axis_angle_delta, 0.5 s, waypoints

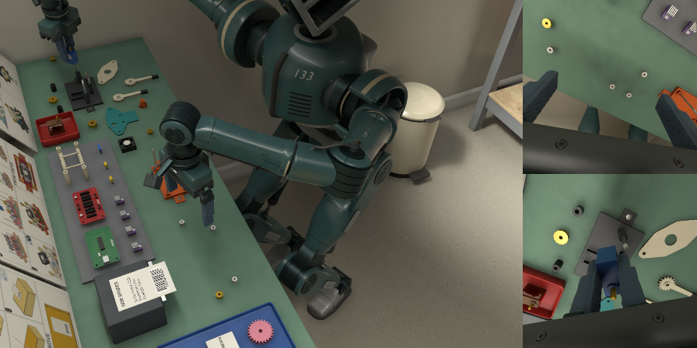R 415 -567 943, 0 -2 -100, -93 -38 1, 19. L 508 134 991, 0 0 -100, 0 -100 0, 110. Base. Camera 899 772 1839, -47 -51 -72, -75 66 2

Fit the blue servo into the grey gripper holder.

right position: 1.9 4.1 -2.6; rotation: 0.01 0.01 1.00 46.7; gripper: 0.9
left position: 0.0 0.0 0.0
